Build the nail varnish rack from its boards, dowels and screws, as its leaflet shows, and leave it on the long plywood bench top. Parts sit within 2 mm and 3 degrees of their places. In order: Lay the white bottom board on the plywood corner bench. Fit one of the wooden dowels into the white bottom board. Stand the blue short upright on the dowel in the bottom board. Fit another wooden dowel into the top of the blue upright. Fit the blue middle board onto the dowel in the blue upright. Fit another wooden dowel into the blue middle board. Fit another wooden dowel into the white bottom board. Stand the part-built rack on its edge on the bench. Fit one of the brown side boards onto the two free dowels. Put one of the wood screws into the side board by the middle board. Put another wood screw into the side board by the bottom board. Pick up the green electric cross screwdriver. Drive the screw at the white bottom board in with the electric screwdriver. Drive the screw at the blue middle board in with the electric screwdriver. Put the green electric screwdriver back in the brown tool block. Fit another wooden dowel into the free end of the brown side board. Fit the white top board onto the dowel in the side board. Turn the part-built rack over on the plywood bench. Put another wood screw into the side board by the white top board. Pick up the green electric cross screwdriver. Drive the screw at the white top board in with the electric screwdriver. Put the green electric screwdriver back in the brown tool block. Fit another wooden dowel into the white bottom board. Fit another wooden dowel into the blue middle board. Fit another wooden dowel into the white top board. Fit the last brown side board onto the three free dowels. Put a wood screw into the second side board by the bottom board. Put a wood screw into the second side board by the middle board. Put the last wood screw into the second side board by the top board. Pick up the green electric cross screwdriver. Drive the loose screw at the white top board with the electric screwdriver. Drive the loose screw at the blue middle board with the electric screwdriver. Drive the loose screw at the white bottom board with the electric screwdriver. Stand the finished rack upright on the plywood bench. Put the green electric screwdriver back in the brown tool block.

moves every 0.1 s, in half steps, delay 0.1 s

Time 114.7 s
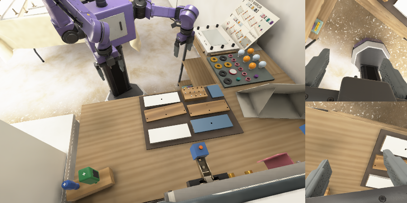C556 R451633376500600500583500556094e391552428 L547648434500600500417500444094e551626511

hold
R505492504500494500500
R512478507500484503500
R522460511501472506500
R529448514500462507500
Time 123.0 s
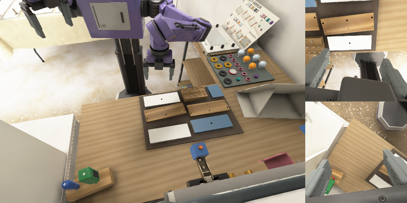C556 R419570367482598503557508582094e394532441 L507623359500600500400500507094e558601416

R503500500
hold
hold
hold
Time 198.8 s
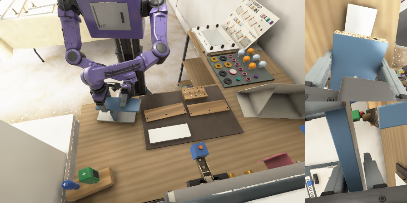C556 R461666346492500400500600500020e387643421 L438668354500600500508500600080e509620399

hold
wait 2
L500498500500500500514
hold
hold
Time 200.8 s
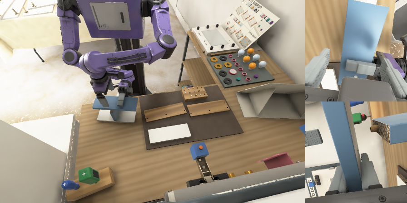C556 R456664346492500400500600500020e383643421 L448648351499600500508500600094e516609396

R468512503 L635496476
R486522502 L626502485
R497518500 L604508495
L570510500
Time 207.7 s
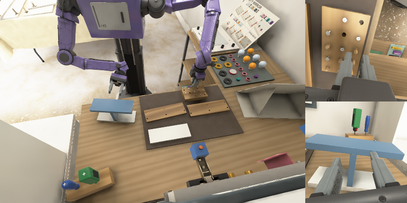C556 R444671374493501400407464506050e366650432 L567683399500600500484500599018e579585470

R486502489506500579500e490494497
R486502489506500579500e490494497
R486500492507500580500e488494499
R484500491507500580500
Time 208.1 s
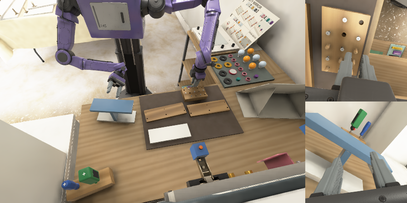C556 R442672373493500400433426504050e365649431 L567683399500600500484500599018e579585470

R484498491507500580500
R484498491505500576500
R486498489505502571500
R487498480505502554500
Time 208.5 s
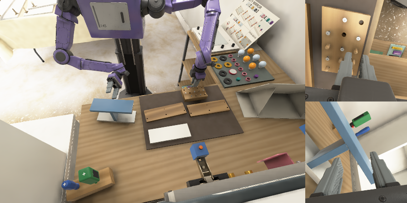C556 R439671371493501400474403501050e363648431 L567683399500600500484500599018e579585470

R490500470502502534500
R495500474502500517500
hold
hold
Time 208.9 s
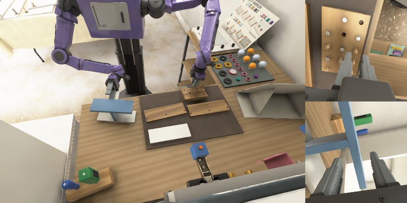C556 R438671367492500400499400500050e362646429 L567683399500600500484500599018e579585470

hold
hold
hold
hold
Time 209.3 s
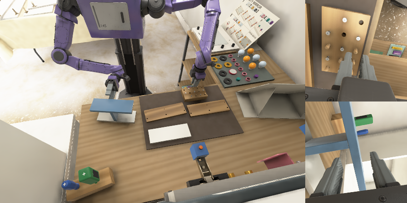C556 R438671367492501400500400499050e362646428 L567683399500600500484500599018e579585470

L501500498
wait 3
R497500478e501498498 L498518499
R495500454e504492491 L497538500
R493500430e509486482 L497550500
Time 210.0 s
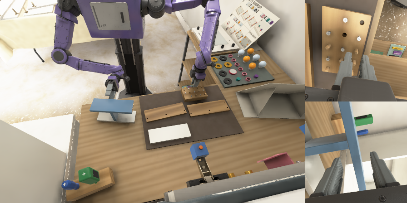C556 R437671365492500400500400500050e362646428 L567684399500600500484500599018e579585470

R493500420500502500500e512482477 L500548500498500499500
R494500421e514482475 L500532500
R496498432e513486480
R495498456
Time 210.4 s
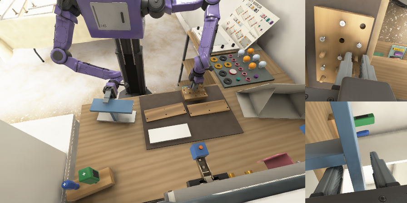C556 R437672352491500400500400500050e364643425 L567691399500600500484500599018e579588467

hold
L500498500
hold
hold
R500500500500500500460 L500500500500500500482
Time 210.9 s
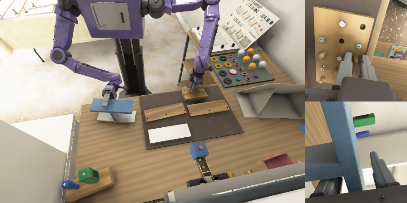C556 R436671348491500400500400500050e365642424 L566691399500600500484500599018e579589467

R500500500500500500460
R500500500498500499460
R500500500498500499480
hold
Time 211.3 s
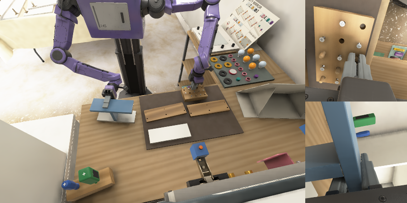C556 R436671348491500400500400500020e365642424 L566691399500600500484500599007e579589467

R500498500500500500500
hold
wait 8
R500490500 L500476500
R500478500500500497500 L500452500
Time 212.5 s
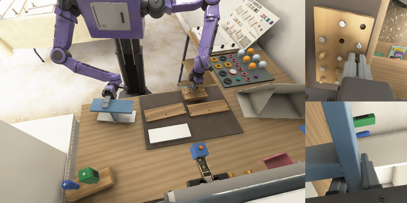C556 R436671348491500400500400500020e365642424 L566691399500600500484500599007e579589467

R500458500497500480500 L498428499
R500442503494500461500 L490416500
R502436501494500445500 L468402493
R502442501494500441500 L445392484
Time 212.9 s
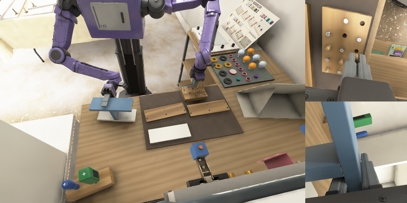C556 R436666348491500400491400500020e363641423 L566682398500600499484501599007e579585471

R504462501494500441500e496504505 L416392472
R504482501494500441500e501510508 L397398468
R506498499494500441500e507514510 L380410463
R508504499493500440500 L374416461
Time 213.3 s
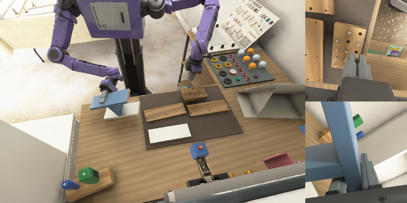C556 R437659348491501400458409503020e362641423 L555664395501600499484501599007e579585471

R510508500493500440500 L370424460
R512510501494500441500 L368428459
R510510500494500441500 L364432458
R510510500494500441500e513516510 L362436457
